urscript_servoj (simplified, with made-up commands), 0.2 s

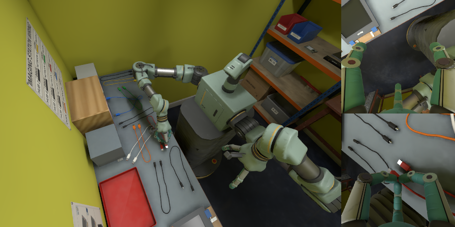R joints 93 33 -94 128 -120 65 5, 401 14 842, 13 53 -84, -20 -81 -55, 6, tips 0 -11 132, 9 4 131, -10 5 132. L joints 155 63 -104 114 -113 160 -101, 270 336 1125, 0 0 -100, 0 -100 0, 142, tips 0 82 147, 71 -41 147, -71 -41 147. Torso joints 221. Base. Camera 630 325 1714, -34 -45 -82, -86 50 9
right: servoj([1.6187, 0.5805, -1.6467, 2.2402, -2.0909, 1.1264, 0.0910])
right: rq_move(245)
right: set_thumb([0.000, -0.011, 0.132])
right: set_index([0.009, 0.004, 0.131])
right: set_middle([-0.010, 0.005, 0.132])
left: servoj([2.7071, 1.0982, -1.8118, 1.9942, -1.9759, 2.7894, -1.7615])
left: rq_move(0)
left: set_thumb([0.000, 0.082, 0.147])
left: set_index([0.071, -0.041, 0.147])
left: set_middle([-0.071, -0.041, 0.147])
set_torso([0.221])
set_base([0.000, 0.000, 0.0000])

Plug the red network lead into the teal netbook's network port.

right: servoj([1.6213, 0.5826, -1.6447, 2.2431, -2.0878, 1.1286, 0.0908])
right: rq_move(250)
right: set_thumb([0.000, -0.011, 0.131])
right: set_index([0.007, 0.004, 0.130])
right: set_middle([-0.009, 0.004, 0.131])
set_base([0.000, 0.000, 0.0001])
